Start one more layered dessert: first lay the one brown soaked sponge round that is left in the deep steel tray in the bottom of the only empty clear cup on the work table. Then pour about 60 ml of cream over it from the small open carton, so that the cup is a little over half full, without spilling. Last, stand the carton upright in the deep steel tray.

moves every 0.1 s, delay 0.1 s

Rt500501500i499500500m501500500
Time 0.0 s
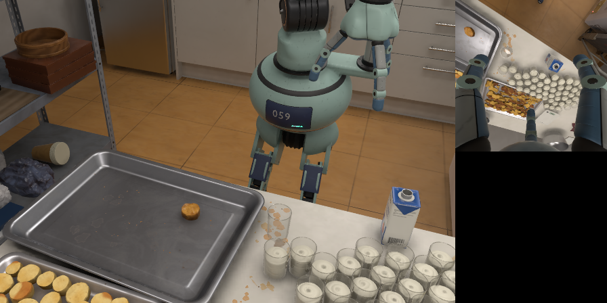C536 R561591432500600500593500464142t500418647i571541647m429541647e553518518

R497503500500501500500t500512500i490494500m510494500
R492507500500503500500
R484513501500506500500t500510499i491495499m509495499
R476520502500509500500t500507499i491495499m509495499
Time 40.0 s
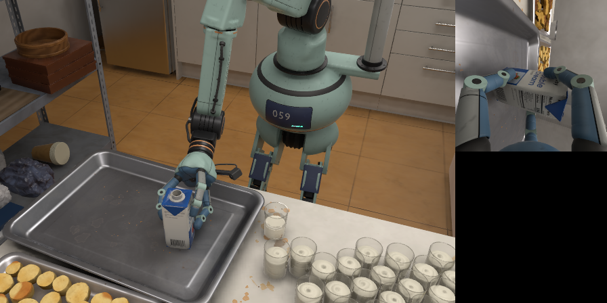C536 R479663419484534407442421481063t500463646i532514645m459523647e506559494

R500501500t500503500i495501500m510495499
Rt500501500i498500500m503498500
Rt500499500i501500500m499500500
Rt500496500i502502500m497501500
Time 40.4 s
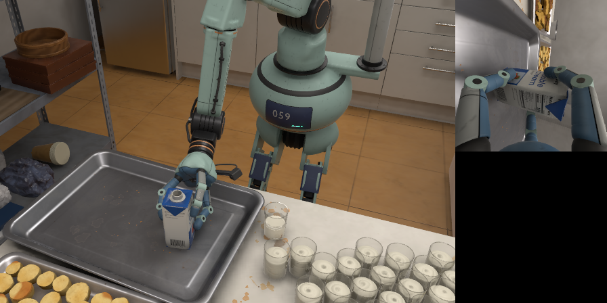C536 R479663419484534407442421481064t500463646i533514646m458524647e506559494

Rt500494500i504503500m496502500
R500500500t500484500i515512500m489506499
Rt500487501i516514500m492505500
Ri509509501m498502500
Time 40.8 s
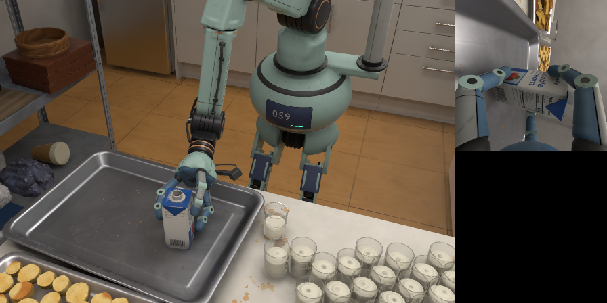C536 R479663419484534408442421481084t500451646i541520646m451528647e506559494

Rt500498500m504498500
Ri498500500
R500500501t500493500i505504500m496502500
R501497505t500490500i508505500m493504500
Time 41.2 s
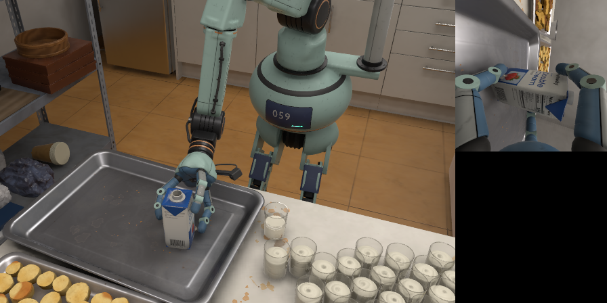C536 R479663419484534408442421481092t500447646i547527647m453527647e506559494

R502493510
R503489516t500496500
R504486520
R504483521
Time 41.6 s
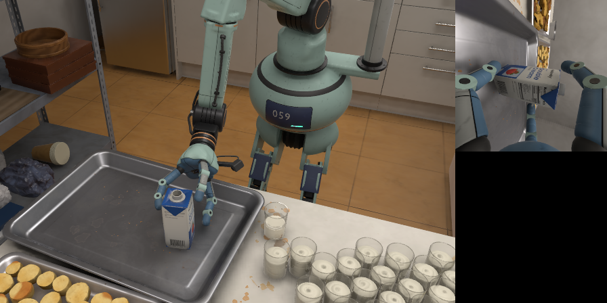C536 R480660424484535408442421480109t500437647i554531647m446531647e506556496

R503479520
R503471521
R503463522
R502460520
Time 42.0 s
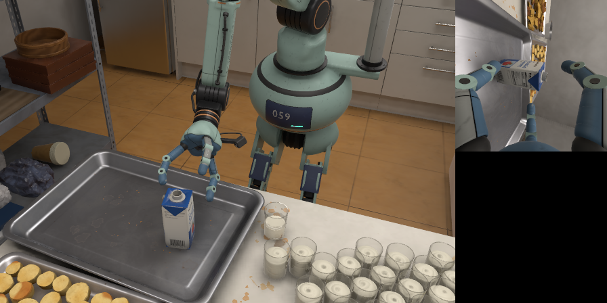C536 R482649433484535408442421481110t500437647i555531647m446531647e508546503

R502463517
R501474512
R501484507
R500493503
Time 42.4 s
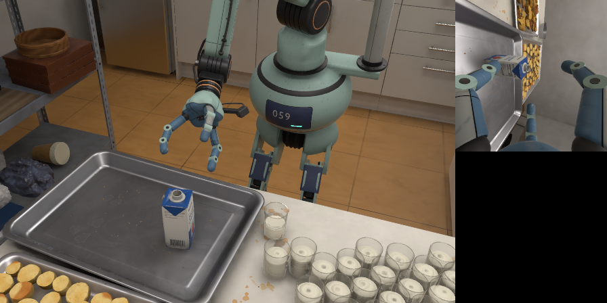C536 R483635440484535408442421481110t500437647i555531647m446531647e514532513

hold
hold
hold
hold
